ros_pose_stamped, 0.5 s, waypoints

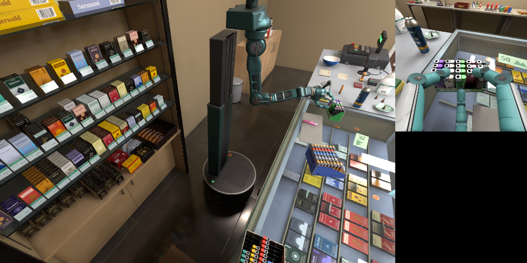R 573 222 1090, 86 20 -48, -2 -91 -42, 50, tips 0 -33 153, 29 17 153, -29 17 153. Base. Camera 386 -1114 1826, -41 62 -67, 86 51 -5
pose: {position: {x: 0.5732, y: 0.2221, z: 1.0897}, orientation: {x: -0.852, y: 0.115, z: -0.478, w: 0.180}}
gripper: {position: 0.0500}
thumb: {thumb_x: 0.0000, thumb_y: -0.0330, thumb_z: 0.1528}
index: {index_x: 0.0286, index_y: 0.0165, index_z: 0.1525}
middle: {middle_x: -0.0293, middle_y: 0.0169, middle_z: 0.1526}
base: {forward: 0.0000, left: 0.0000, turn_left: 0.000}

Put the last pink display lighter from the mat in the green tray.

pose: {position: {x: 0.5798, y: 0.2213, z: 1.1562}, orientation: {x: -0.916, y: 0.112, z: -0.351, w: 0.162}}
gripper: {position: 0.0357}
thumb: {thumb_x: 0.0000, thumb_y: -0.0261, thumb_z: 0.1523}
index: {index_x: 0.0229, index_y: 0.0132, index_z: 0.1520}
middle: {middle_x: -0.0233, middle_y: 0.0133, middle_z: 0.1522}
